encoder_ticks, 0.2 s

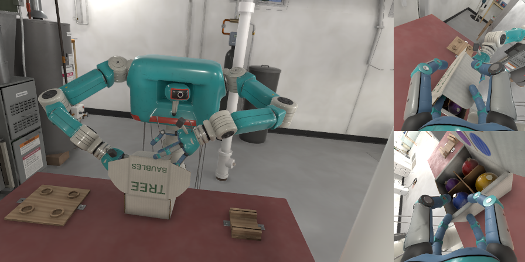R joints 49 49 -61 96 -71 41 -57, 458 -81 86, 5 82 -57, -3 -57 -82, 45, tips 0 -29 123, 29 0 123, 0 30 123, -29 0 123. L joints 69 45 -65 89 -63 37 -63, 529 14 218, 14 -86 -49, -24 -51 83, 60, tips 0 37 123, 36 0 123, 0 -36 123, -37 0 124. Torso joints 461. Base. Camera 1201 130 564, -93 -1 -36, -5 99 9
2603,2604,1354,3137,1244,2512,1402,45,0,-29,123,29,0,123,0,30,123,-29,0,123,2830,2556,1310,3061,1331,2466,1335,60,0,37,123,36,0,123,0,-36,123,-37,0,124,461,0,0,2048

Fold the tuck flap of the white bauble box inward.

2599,2598,1347,3125,1241,2515,1400,46,0,-29,123,37,0,125,0,30,123,-34,0,125,2843,2545,1308,3026,1370,2489,1402,66,0,39,123,39,0,123,0,-39,123,-47,0,123,461,0,0,2048
